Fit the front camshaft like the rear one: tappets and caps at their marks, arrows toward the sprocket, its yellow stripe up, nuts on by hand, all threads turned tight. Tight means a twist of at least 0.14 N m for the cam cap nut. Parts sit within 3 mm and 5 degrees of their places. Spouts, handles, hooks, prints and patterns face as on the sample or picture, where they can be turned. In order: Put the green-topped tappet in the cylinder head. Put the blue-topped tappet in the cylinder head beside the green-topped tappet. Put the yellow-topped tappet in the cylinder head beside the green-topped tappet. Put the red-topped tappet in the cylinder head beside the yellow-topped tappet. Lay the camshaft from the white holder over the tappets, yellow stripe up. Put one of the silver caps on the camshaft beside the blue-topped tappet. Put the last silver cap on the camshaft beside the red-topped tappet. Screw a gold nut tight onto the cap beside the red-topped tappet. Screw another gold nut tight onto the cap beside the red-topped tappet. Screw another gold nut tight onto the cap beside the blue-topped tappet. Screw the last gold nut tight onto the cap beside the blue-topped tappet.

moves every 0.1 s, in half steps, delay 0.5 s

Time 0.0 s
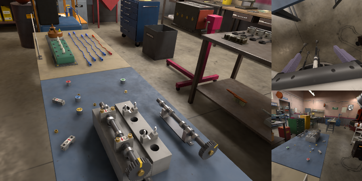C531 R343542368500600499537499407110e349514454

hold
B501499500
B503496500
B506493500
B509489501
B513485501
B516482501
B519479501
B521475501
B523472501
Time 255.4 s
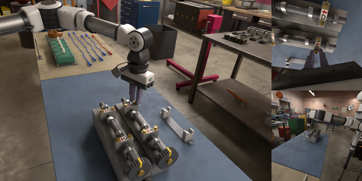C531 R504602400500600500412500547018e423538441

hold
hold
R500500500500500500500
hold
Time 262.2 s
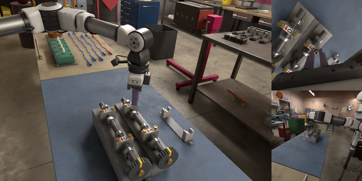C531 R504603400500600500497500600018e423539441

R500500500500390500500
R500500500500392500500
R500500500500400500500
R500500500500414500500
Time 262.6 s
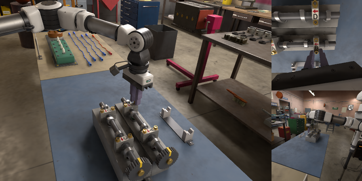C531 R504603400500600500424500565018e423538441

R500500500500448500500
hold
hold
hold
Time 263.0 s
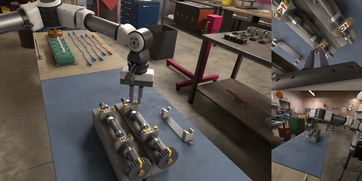C531 R504603400500600500400500490018e423535441

R500500500500500500483
hold
hold
hold
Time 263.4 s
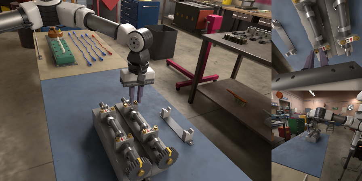C531 R504603400500600500405500468018e423534441

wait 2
R500500500500520500500
R500500500500554500500
R500500500500582500500
R500500500500600500500
R499500499500608500500
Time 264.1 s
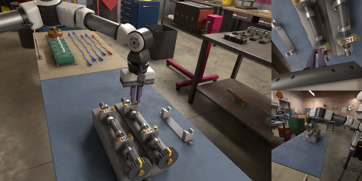C531 R504603400500600500405500468010e423534441

R497500500499610501500
R497500500499612501500
R497500500501612501500
R497500500501612501500
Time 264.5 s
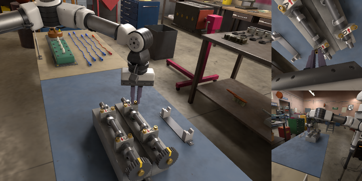C531 R504603400500600500401500513010e423536441

R497500500500612503500
R496500501500612503500
R496500501500610503500
R497500503500610503500
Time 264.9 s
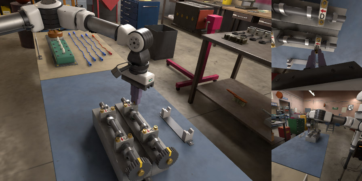C531 R504603400501600500442500582010e423538441

R497500503500612503500
R497500503501612501500
R497500503501612501500
R498500504501612501500
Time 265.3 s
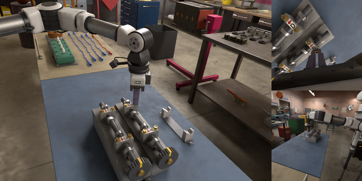C531 R504603399501600500522500597010e423540441

R498500504501610501500
R498500504501610501500
R498500504501612501500
R498500504501612501500
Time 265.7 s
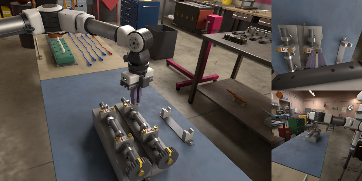C531 R504603399501600500587500549010e423541442

R501500504501610501500
R501500504501610501500
R501500504501612501500
R501500504500606500500
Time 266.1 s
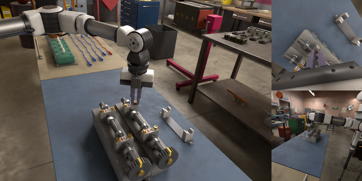C531 R504603399501600500595499468010e423543442

R501500501500594500500
R501500501500568500500e500506500
R501500501500532500500
hold
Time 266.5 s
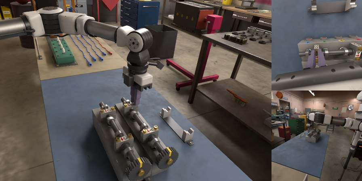C531 R504603399500600500540499408010e423544442

hold
R501500501500500500510
R501500501500500500508
hold
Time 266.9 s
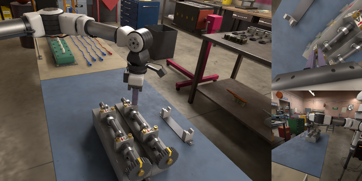C531 R504603400500600500481500402010e423545442

hold
R500500500500492500500
R500500500500464500500
R500500500500432500500
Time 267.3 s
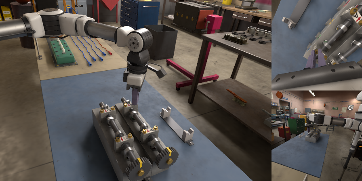C531 R504603400500600500479500402019e423545442

R500500500501406499500
R500500500501394499500
R500500500500390500500
R500498500500388500500e500504500
